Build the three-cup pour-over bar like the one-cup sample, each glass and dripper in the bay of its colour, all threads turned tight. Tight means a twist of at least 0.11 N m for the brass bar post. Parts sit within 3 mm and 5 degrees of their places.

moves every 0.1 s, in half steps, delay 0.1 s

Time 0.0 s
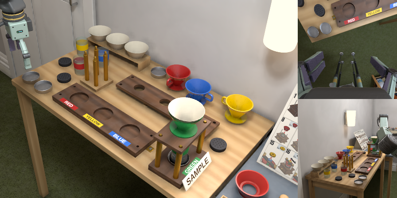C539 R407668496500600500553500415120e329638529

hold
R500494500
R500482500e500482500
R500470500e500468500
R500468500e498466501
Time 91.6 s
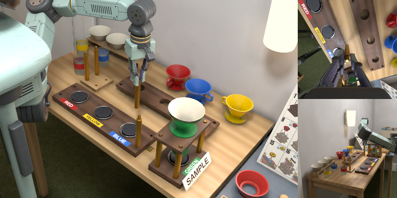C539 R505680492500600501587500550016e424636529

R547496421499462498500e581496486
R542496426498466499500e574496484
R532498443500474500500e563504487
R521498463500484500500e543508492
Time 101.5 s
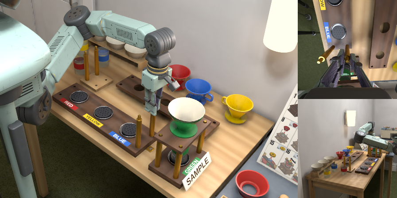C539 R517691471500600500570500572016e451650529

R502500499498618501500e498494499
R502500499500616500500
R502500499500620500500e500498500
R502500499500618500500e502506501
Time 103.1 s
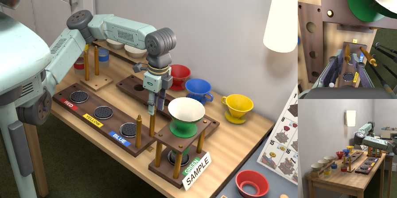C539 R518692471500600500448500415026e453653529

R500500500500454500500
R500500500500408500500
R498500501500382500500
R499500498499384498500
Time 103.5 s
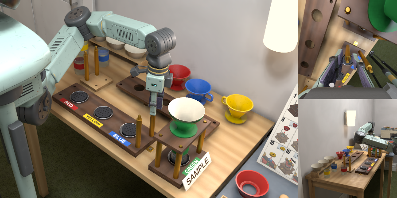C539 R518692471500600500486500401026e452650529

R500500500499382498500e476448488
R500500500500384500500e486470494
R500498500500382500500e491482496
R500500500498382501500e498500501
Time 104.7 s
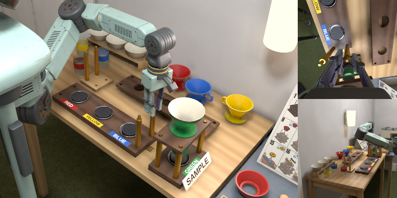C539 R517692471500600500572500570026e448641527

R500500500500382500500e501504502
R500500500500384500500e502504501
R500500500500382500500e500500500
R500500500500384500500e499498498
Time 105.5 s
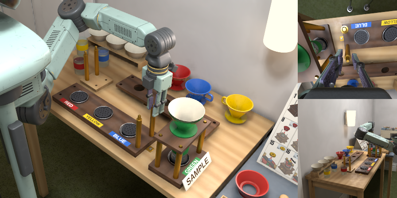C539 R517692471500600500424500565026e447640527

R500500500500384500500e502504501
R500500500500382500500e500500500
R500500500500382500500
R500500500500390500500e486460485
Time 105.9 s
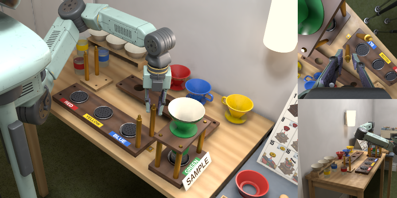C539 R517692471500600500401500487026e447641527

R500498500500430500500
R500500500500472500500
hold
R500500500500500500474
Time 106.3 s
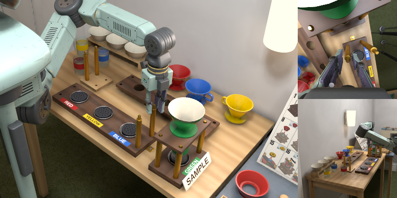C539 R517692471500600500415500448026e445635525

hold
hold
hold
hold
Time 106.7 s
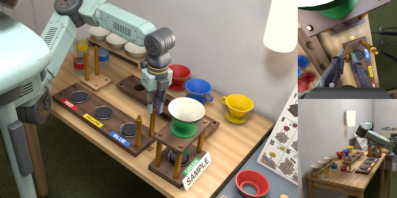C539 R517692471500600500415500448017e445635525

hold
hold
hold
R502500501500546500500
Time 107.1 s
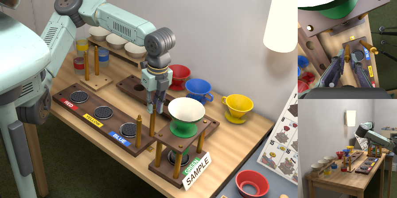C539 R517692471500600500415500448016e445635525

R502500501500592500500
R502500501500614500500
R502500501500620500500e523558516
R502500501500618500500
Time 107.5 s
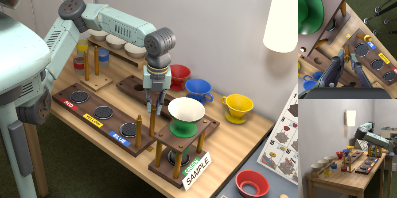C539 R517692471499600500400499506016e448641527

R502500501499618498500e512534507
R502500501499620498500e505520505
R504500501499620498500e501504502
R504500501500620500500e502504501
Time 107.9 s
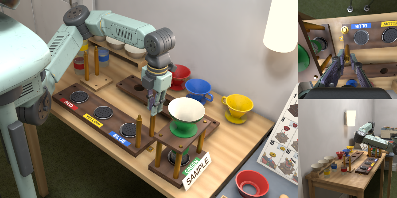C539 R517692471500600500437500578016e451649529

R504500501500618500500e500500500
R504500499499620498500e502504499
R504500499499616498500e498500501
R504500499499618498500e502502499
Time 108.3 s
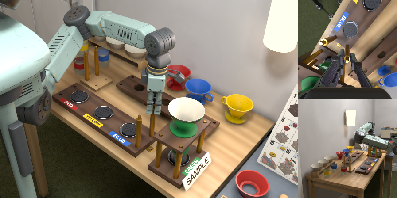C539 R517692471499600500505500600016e451649529

R504500499500620500500e496490499
R504500499500620500500e502500499
R502500499500622500500e498498501
R502500499498620501500e503512503
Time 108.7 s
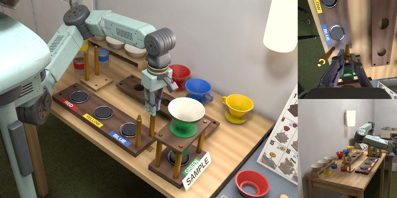C539 R517692471500600501583500556016e451649529

R502500499498618501500e498498501
R502500499498618501500e502506501
R502500499500616500500e498496501
R502500499500620500500e504508501
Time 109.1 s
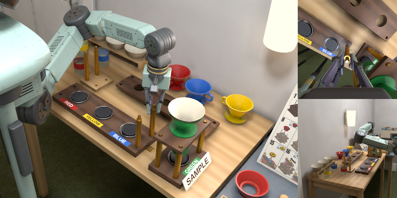C539 R517692471500600500597500477016e451649529

R502500499500620500500e498498501
R502500499500620500500e500500500
R502500499500618500500e496492499
R502500499500618500500e500500500
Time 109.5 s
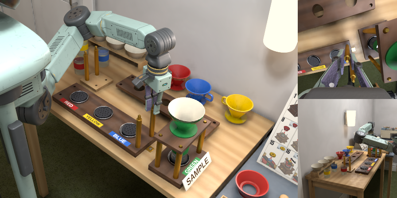C539 R517692471500600500557500418016e451650529

R500500500500614500500e498498501
R502500499500618500500e505512503
R502500501500610500510
R502500501500572500500
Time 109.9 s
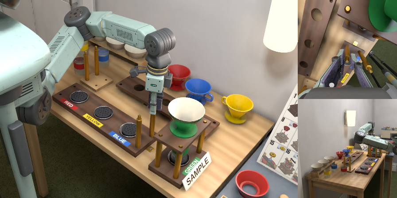C539 R517692471500600500468500405017e451650529

R500500500500530500500
hold
hold
hold
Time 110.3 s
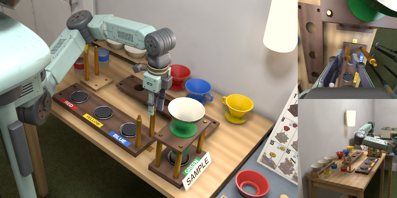C539 R517692471500600500447500415026e453654530

R500500500500454500500
R500500500500408500500
R500500500500386500500
R500500500500384500500e476448490
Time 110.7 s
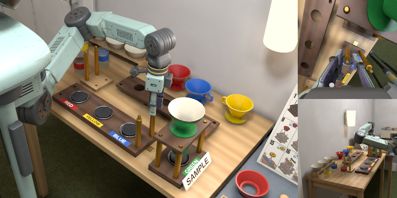C539 R517692471500600500485500401026e452650529

R500500500500382500500
R500500500500384500500e485466492
R500500500499382498500e491484496
R500500500499384498500e499504502
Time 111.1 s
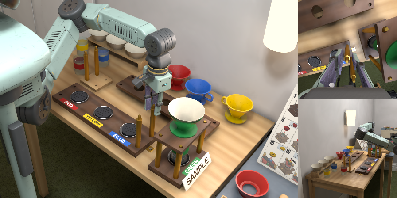C539 R517692471500600500563500422026e448641527

R500500500500384500500e501504502
R500500500498384501500e502506501
R500500500500382500500e498494499
R500500500500384500500e498498501
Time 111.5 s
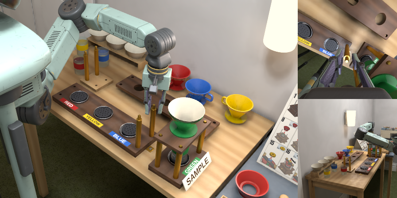C539 R517692471500600500600500493026e448641527

R500500500500386500500e502504501
R500500500500384500500e500502500
R500500500500382500500e502506501
R500500500500386500500e498494499
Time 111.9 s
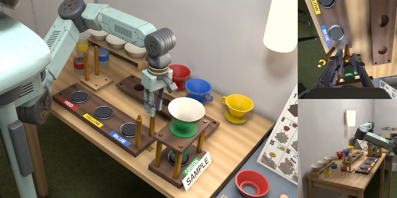C539 R517692471500600500573500568026e448641527

R500500500500384500500e500500500
R500500500500382500500e498496499
R500500500500382500500e501504502
R501500502500384500500e502504501
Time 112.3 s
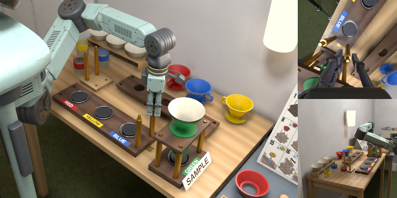C539 R517692471500600500500500600026e447641527

R500500500500382500500e500500500
R500500500500384500500e499498498
R500500500500384500500e501494496
R500500500500384500500e502506501
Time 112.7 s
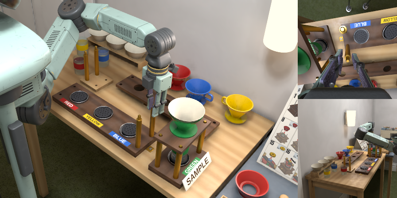C539 R517692471500600500427500568026e447641527

R500500500500384500500e502502499
R500500500500384500500e502504501
R500500500500384500500
R500500500500392500500e489468489
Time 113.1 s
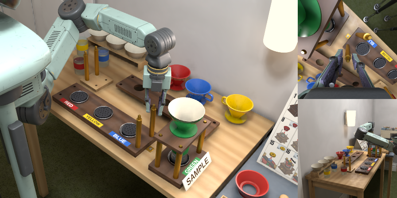C539 R517692471500600500400500493026e447641527

R498500501500428500500
R500500500500470500500
hold
R500500500500500500474
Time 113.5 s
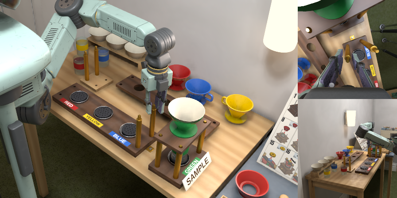C539 R517692471500600500412500452026e446636526

hold
hold
hold
hold
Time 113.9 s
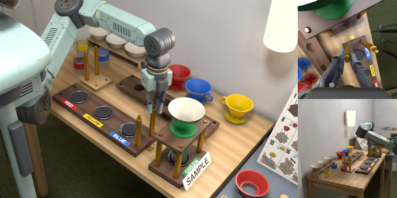C539 R517692471500600500412500452017e446636526

hold
hold
hold
R502500501500546500500
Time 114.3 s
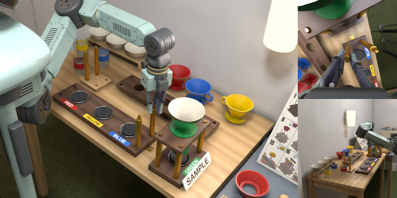C539 R517692471500600500412500452016e446636526

R502500501500590500500
R502500501500612500500
R502500501500614500500e523554515
R502500501500616500500
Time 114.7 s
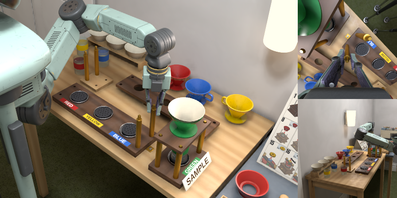C539 R517692471500600500401500510016e448642527

R504500501500614500500e514532506
R504500499500614500500e507512502
R504500499499614498500e500500500
R502500499499614498500e501506502
